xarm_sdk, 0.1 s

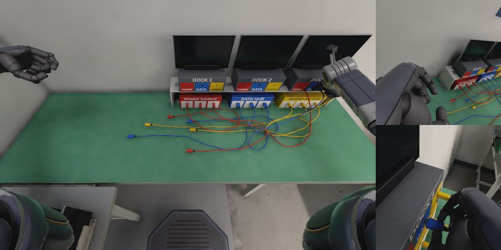R 636 -585 945, 47 0 -88, 3 -100 2, 5, tips 17 32 106, 18 60 108, 7 45 63, -10 43 56, -22 42 51. L 479 385 1140, -16 -81 -56, -98 19 0, 12, tips 18 -28 107, 17 -66 108, 6 -43 74, -10 -40 66, -21 -39 59. Base. Head 0 54. Camera 106 0 1407, 59 0 -81, 0 -100 0
right.set_servo_cartesian([635.7, -584.7, 944.7, 178.9, -27.8, 2.3])
right.set_gripper_position(46)
right.move_thumb(17.5, 32.4, 106.3)
right.move_index(18.0, 60.2, 108.0)
right.move_middle(6.6, 44.9, 62.6)
right.move_ring(-9.8, 43.1, 55.9)
right.move_little(-21.9, 42.0, 51.2)
left.set_servo_cartesian([478.8, 384.8, 1139.8, 179.5, -56.1, -100.5])
left.set_gripper_position(104)
left.move_thumb(17.7, -27.9, 106.8)
left.move_index(17.4, -65.8, 107.8)
left.move_middle(6.3, -43.5, 74.0)
left.move_ring(-10.2, -39.7, 65.8)
left.move_little(-21.5, -39.1, 59.4)
base.move(0.0, 0.0, 0.0)
head.move(0.1, 54.0)

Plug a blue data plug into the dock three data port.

right.set_servo_cartesian([636.4, -584.4, 944.4, 178.9, -27.8, 2.4])
right.set_gripper_position(0)
right.move_thumb(18.9, 43.3, 100.9)
right.move_index(20.4, 47.6, 100.9)
right.move_middle(6.6, 45.0, 62.5)
right.move_ring(-9.9, 43.2, 55.6)
right.move_little(-21.5, 42.0, 51.2)
left.set_servo_cartesian([478.9, 384.8, 1139.7, 179.5, -56.1, -100.4])
left.move_thumb(17.7, -28.0, 107.3)
left.move_index(17.9, -66.1, 107.8)
left.move_middle(6.3, -43.6, 74.3)
left.move_ring(-10.4, -39.8, 66.0)
left.move_little(-21.0, -39.6, 58.5)
head.move(-0.1, 53.8)
